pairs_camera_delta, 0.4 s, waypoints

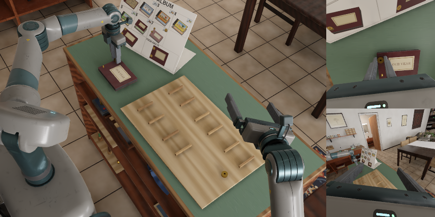R 256 -15 978, -9 -57 81, 95 19 24, 128. L -228 -243 1612, -3 62 79, 63 62 -47, 24. Camera 1159, 3 -62 -78

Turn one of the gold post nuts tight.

R: position x=+0 y=+0 z=+0 | L: position x=-1 y=+1 z=+1 rotation rx=-1.8 ry=+37.3 rz=+47.2 grip=-3
